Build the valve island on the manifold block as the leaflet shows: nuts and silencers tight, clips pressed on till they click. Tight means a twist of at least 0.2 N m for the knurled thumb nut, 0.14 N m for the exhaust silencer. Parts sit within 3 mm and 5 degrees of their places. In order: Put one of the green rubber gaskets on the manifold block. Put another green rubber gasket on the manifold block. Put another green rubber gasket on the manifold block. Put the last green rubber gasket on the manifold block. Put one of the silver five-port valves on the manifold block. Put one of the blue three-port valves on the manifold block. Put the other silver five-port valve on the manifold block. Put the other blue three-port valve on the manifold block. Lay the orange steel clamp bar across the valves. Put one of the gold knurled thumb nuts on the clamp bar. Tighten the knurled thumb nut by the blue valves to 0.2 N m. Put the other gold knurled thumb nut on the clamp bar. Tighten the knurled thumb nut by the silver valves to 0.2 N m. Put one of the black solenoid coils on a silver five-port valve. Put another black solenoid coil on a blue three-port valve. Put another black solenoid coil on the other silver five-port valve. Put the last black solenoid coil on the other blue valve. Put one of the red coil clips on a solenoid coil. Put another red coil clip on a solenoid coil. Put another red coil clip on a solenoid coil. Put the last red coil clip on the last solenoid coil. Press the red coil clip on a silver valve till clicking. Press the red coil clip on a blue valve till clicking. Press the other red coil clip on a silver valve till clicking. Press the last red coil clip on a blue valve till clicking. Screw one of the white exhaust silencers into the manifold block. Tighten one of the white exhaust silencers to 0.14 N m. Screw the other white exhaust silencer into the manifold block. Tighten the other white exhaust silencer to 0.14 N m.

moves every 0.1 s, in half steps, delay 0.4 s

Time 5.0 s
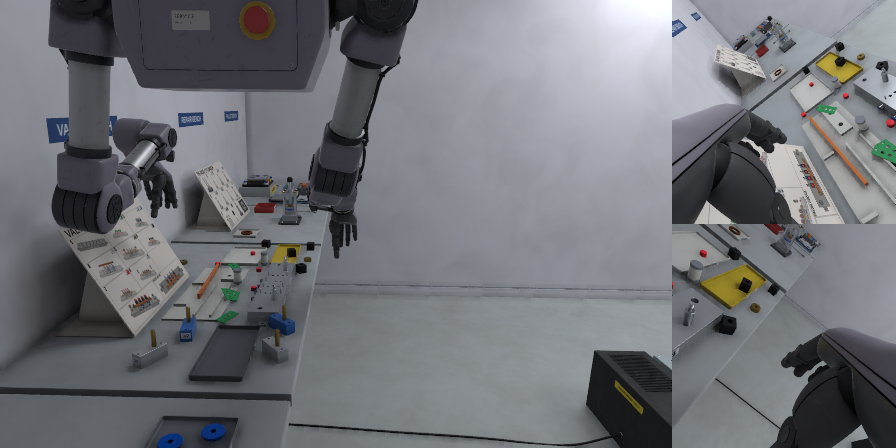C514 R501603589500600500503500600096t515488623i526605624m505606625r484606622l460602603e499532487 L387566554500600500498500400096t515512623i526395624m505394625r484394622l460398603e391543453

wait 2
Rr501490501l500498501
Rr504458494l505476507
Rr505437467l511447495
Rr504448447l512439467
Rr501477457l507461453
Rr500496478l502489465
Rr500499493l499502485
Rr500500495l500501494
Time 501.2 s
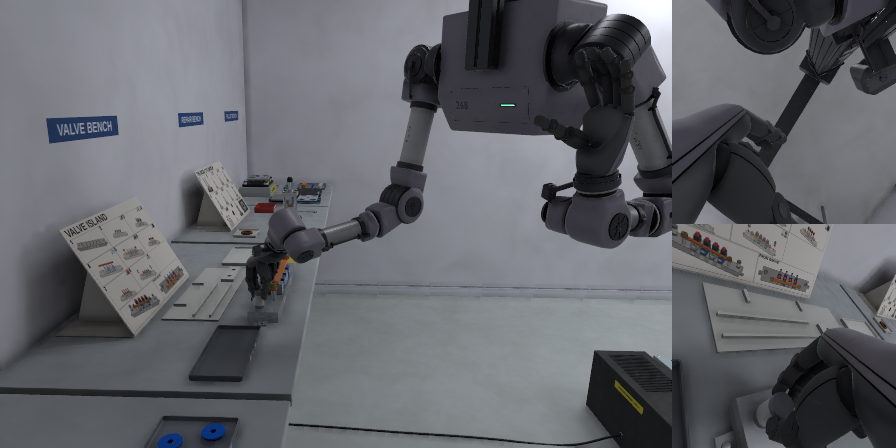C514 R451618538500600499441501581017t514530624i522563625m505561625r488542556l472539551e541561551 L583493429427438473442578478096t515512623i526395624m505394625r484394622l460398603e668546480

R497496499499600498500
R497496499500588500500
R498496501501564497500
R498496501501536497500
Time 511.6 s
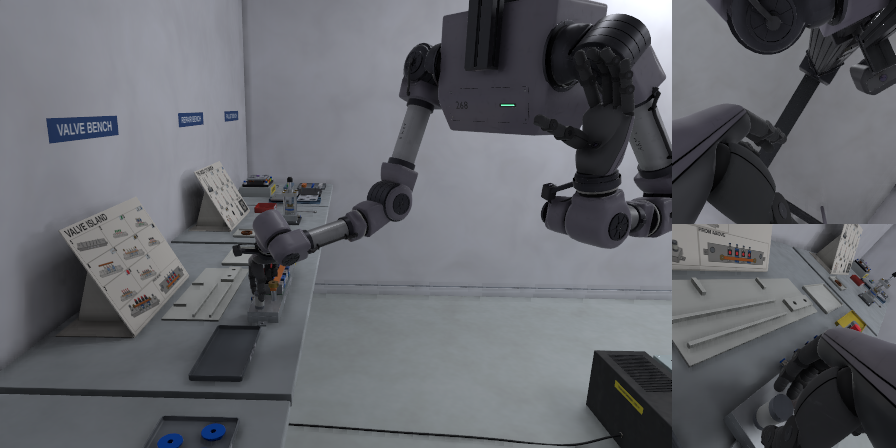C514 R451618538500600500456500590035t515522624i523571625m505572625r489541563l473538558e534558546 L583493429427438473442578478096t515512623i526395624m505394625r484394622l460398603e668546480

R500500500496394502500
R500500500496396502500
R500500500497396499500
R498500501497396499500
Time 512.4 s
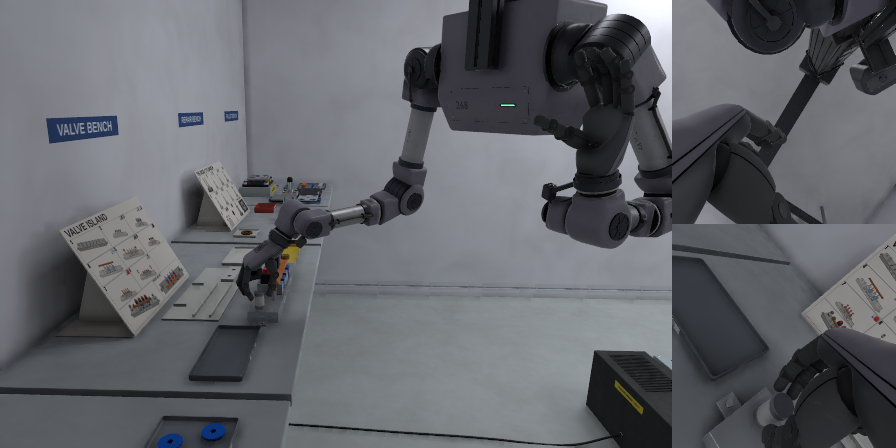C514 R451618538500600502411501454034t515523624i523571625m505572625r489540566l473538560e547560579 L583493429426438473442578478096t515512623i526395624m505394625r484394622l460398603e668546480

R497498499498394496500
R498498496498394496500
R499496498498394496500
R501496497498396496500
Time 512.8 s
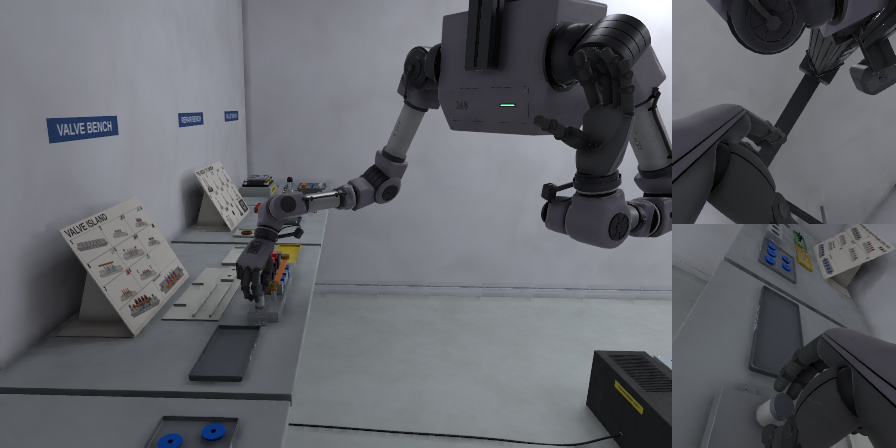C514 R451619539499600502471501404034t515523624i523571625m505572625r489540566l473538560e532554590 L583493429426438473442578478096t515512623i526395624m505394625r484394622l460398603e668546480

R501498497500396496500
R501498497503396496500
R500496496504396498500
R503498496504400498500
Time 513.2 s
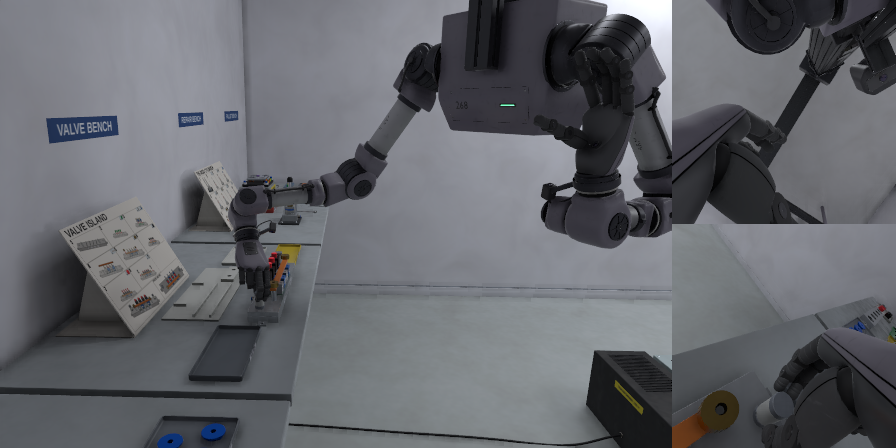C514 R451618539498600500549501413034t515523624i523571625m505572625r489540566l473538560e514549578 L583493429427438473442578478096t515512623i526395624m505394625r484394622l460398603e668546480

R503498496503414496500
R503496496504436498500
R502496499502464499500
R504500498
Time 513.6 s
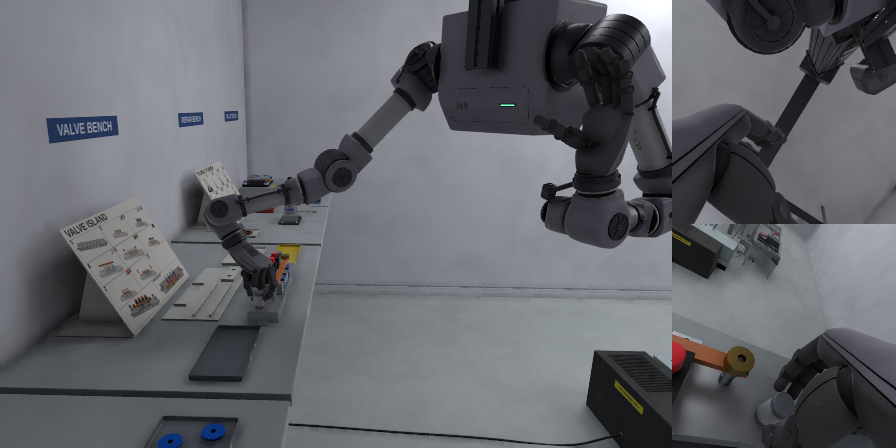C514 R450618539498600499596501474034t515523624i523571625m505572625r489540566l473538560e500540555 L583493429427438473442578478096t515512623i526395624m505394625r484394622l460398603e668546481

hold
hold
hold
hold
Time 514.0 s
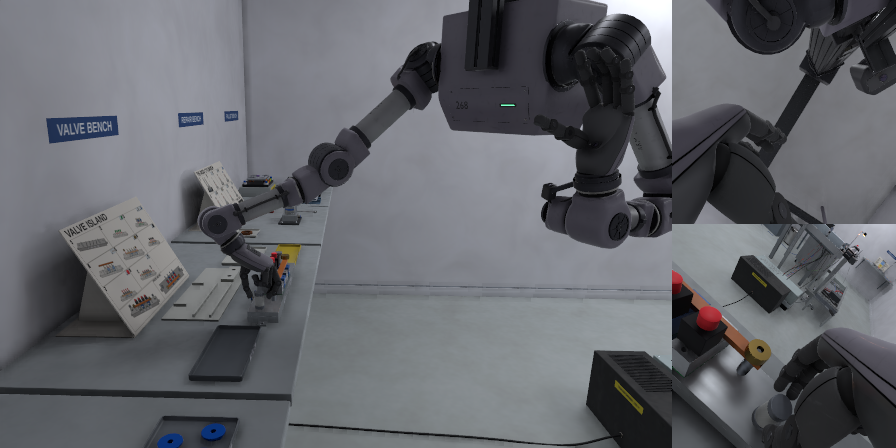C514 R451618538500600499599500513034t515523624i523571625m505572625r489540566l473538560e497535543 L583493429427438473442578478096t515512623i526395624m505394625r484394622l460398603e668546480

Rt500504500i500496500m500497500
Rt500505500i499495500m500496500
Rt500505500i499494500m500496500
Rt500504500i499494500m500496500
R498500501502504499500t500504500i499494500m500496500
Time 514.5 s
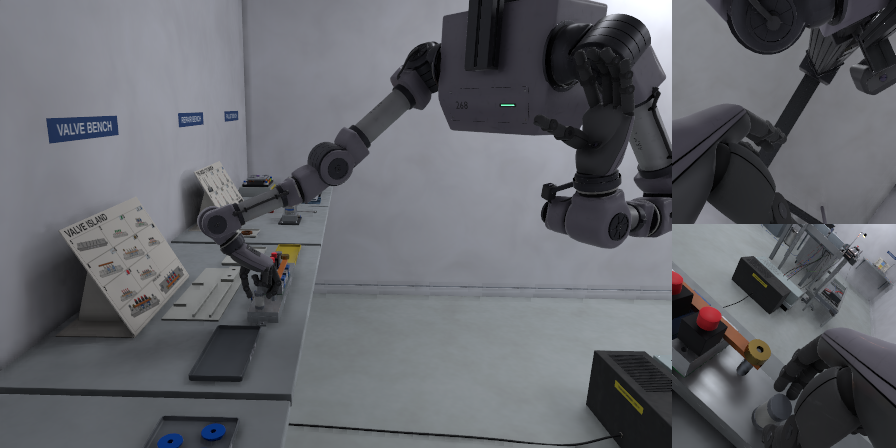C514 R451618538500600500599500513034t515523624i523571625m505572625r489540566l473538560e496534542 L583493429426438473442578478096t515512623i526395624m505394625r484394622l460398603e668546480

R498500501502510499500t500499500i500496500m500496500
R498500501501530502500i500500499m500496500
R501502502501554502500t501499500m500496500
R500500500498576501500t501502500i500496499m500500499
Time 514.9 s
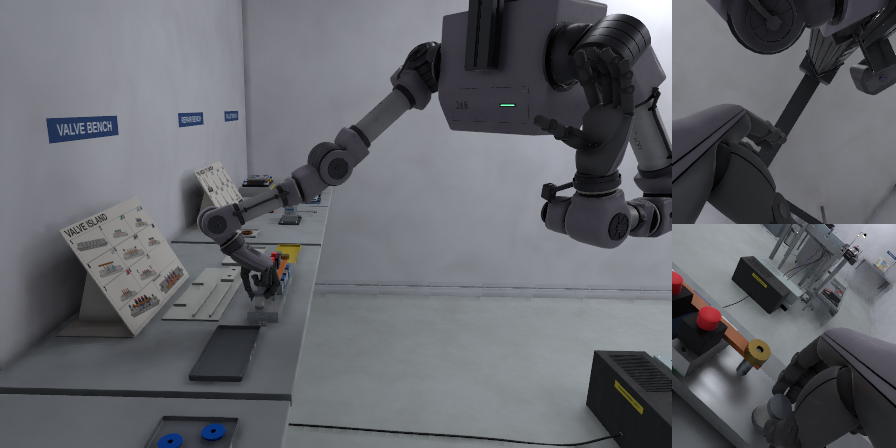C514 R451618538500600500599500512023t515528625i522564626m505566625r489540566l473538560e496534542 L583493429426438473442578478096t515512623i526395624m505394625r484394622l460398603e668546480

R497500499498592501500t501509498i499494499m500498499r500500499l500500499
R499500503498598501500t501514496i499490498m500495498r500500497l500500497
R498498501498600501500t501516495i499490497m500493497
R500498500496600502500t502515496i499489497r500500497
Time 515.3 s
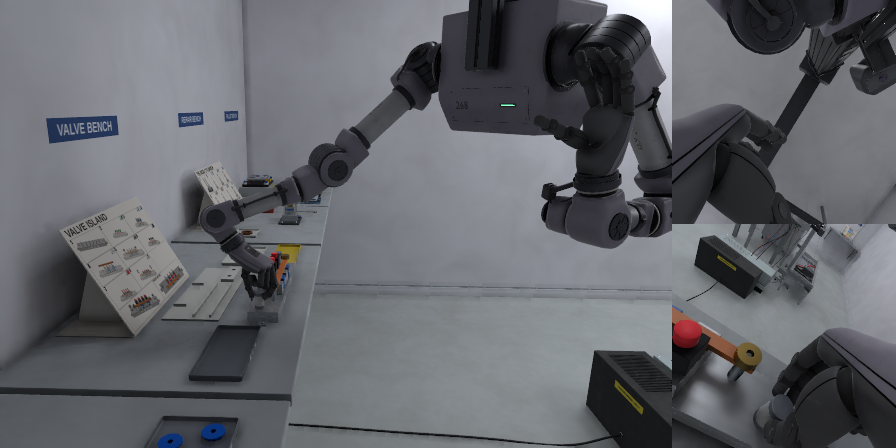C514 R451618538500600501598501482022t515527625i522564625m505563625r489540566l473538560e496536546 L583493429426438473442578478096t515512623i526395624m505394625r484394622l460398603e668546480

R499498498496600502500r500500497l500500498
R499498498496600502500l500500498
R497498499496600502500m500494498r500500497l500500498
R498498501498598501500i499490497r500501497l500500498
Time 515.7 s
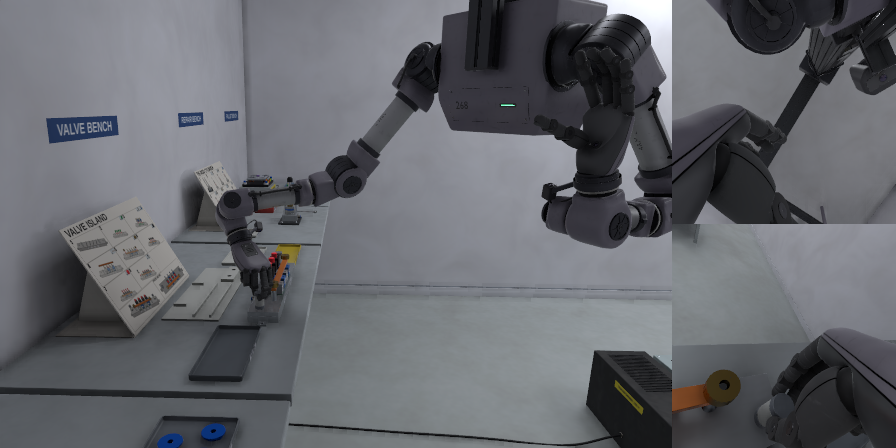C514 R451618539500600502560502420018t514531624i522563626m505563625r489540563l473538557e506546567 L583493429426438473442578478096t515512623i526395624m505394625r484394622l460398603e668546480

R498498501499598503500
R497498499499602503500t503514496r500501498l500501498
R498498501499600503500
R498498501499598503500
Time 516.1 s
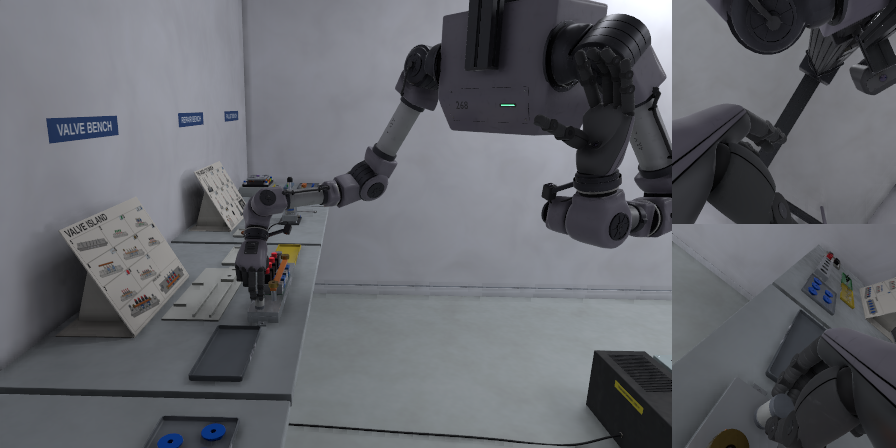C514 R451618539501600502489502401018t514530624i522563626m505563625r489540559l473538555e523552586 L583493429426438473442578478096t515512623i526395624m505394625r484394622l460398603e668546480

R500498500500600504500r500501499l500501498
R498498501502598504500
R497498499501598502500
R497498499501582502500
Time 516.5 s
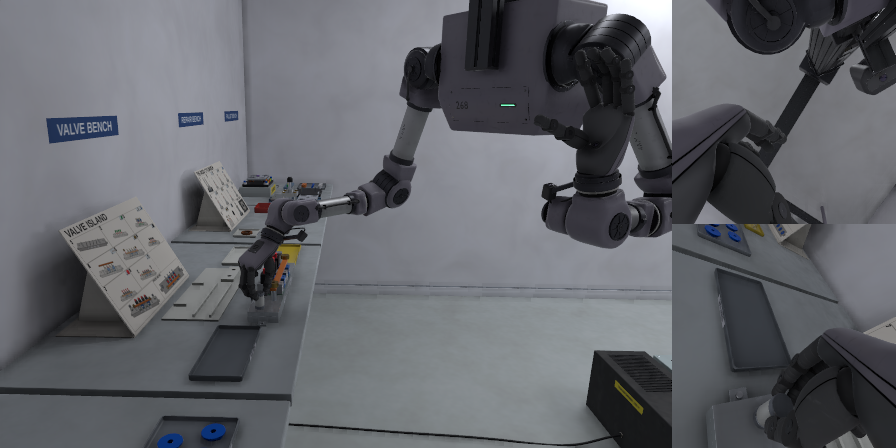C514 R451618538501600501424501435018t515530624i522563626m505562625r488542557l473539553e539557587 L583493429426438473442578478096t515512623i526395624m505394625r484394622l460398603e668546480

R498498501503560501500
R498496501503534501500
hold
hold
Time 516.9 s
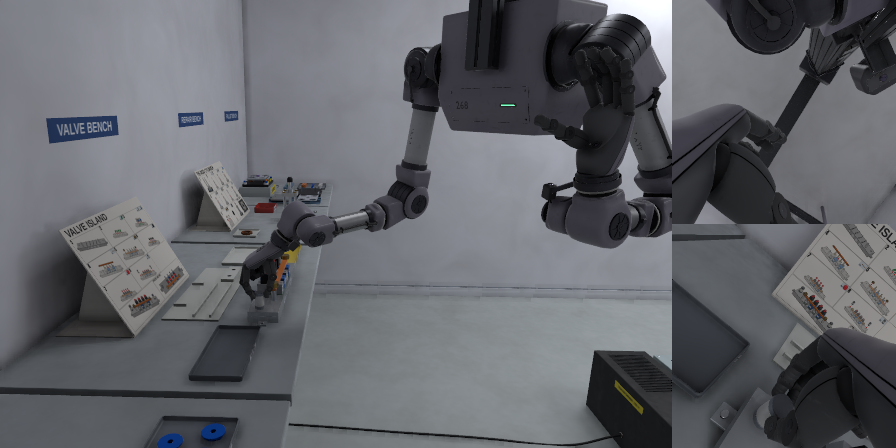C514 R451618538500600499400500502018t515530624i522563626m505562625r488543556l472539551e549562573 L583493429427438473442578478096t515512623i526395624m505394625r484394622l460398603e668546480

hold
R498498501t501507498i500495498m500497499
Rt500501500i500500501m500499500
Rt500499500i500501500m500501500
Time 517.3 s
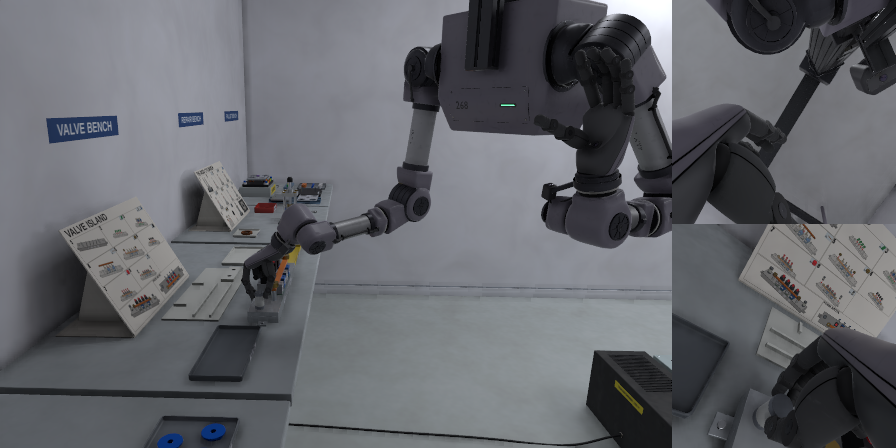C514 R451618538500600500403500523018t515530624i522563626m505562625r488543556l472539551e550562566 L583493429426438473442578478096t515512623i526395624m505394625r484394622l460398603e668546480

R500498500500498500500i500501500
R500498500500484500500m500502500
R500500500500472500500t500500499i500501500m500502500
R501500502500470500500t500496500i500505500m500505500
R501500502499472498500t500493500i501508500m500506500r500498505l500499504
R500500500499482498500i501506499m500505500r500497506l500498506
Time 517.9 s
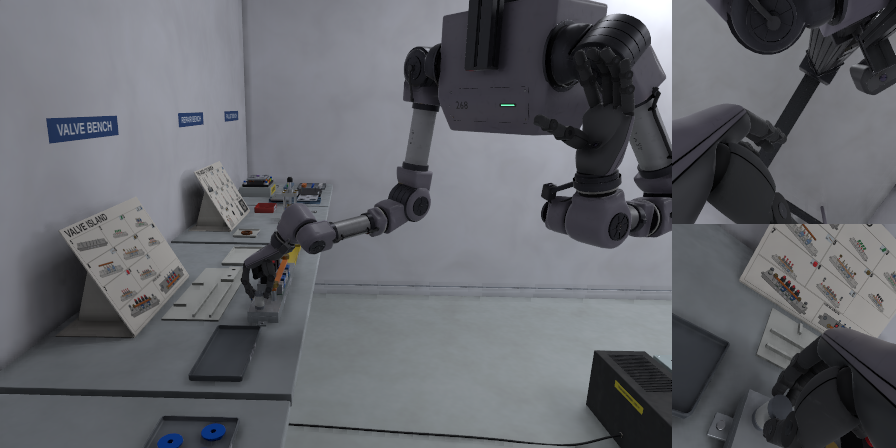C514 R451618538500600501402499520022t515527625i522564626m505563625r488543556l472539551e550562566 L583493429426438473442578478096t515512623i526395624m505394625r484394622l460398603e668546480

Rt500498500m500503500r500498507l500499507
R500500500r500500505l500499505
hold
Rr500500502
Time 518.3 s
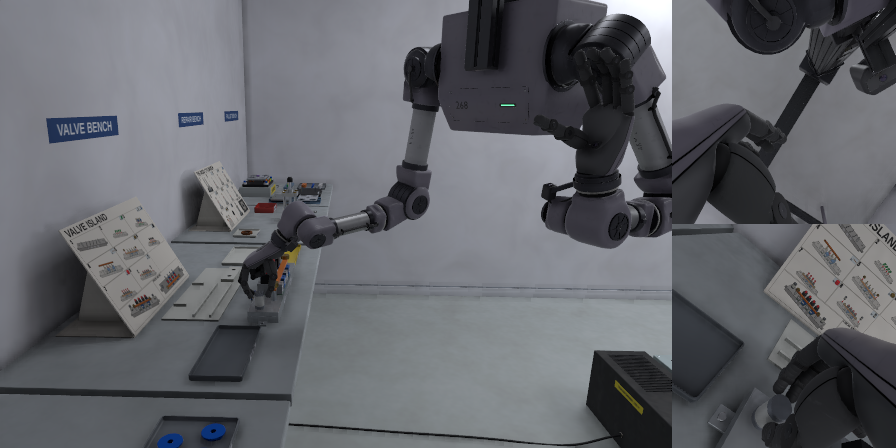C514 R451618538500600500400500499032t515523624i523570626m505569625r488541559l473539553e550562571 L583493429426438473442578478096t515512623i526395624m505394625r484394622l460398603e668546480

hold
Rt500504500i500497500m500497500
R501500502t500505500i500496500m500495500
Rt500505500
Rt500504500i500496500m500495500
